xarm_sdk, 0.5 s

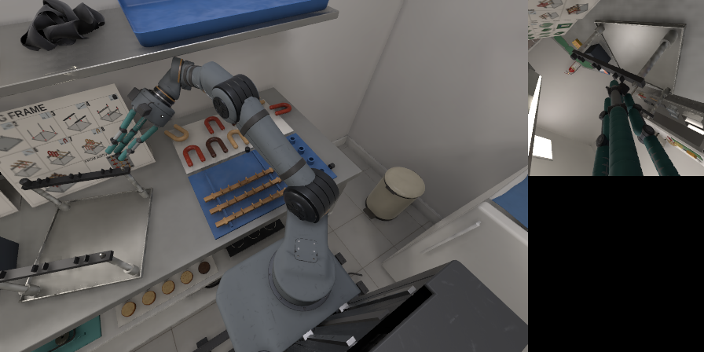R 589 291 205, -18 86 -47, 10 -46 -88, 25. Base. Camera 4 132 668, 51 -29 -81, -50 -87 0
arm.set_servo_cartesian([588.7, 291.0, 204.8, -118.0, 0.1, 12.0])
arm.set_gripper_position(166)
base.move(0.0, 0.0, 0.0)

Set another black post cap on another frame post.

arm.set_servo_cartesian([589.7, 289.0, 203.7, -118.0, 0.1, 11.9])
arm.set_gripper_position(100)
base.move(0.0, 0.2, 0.0)
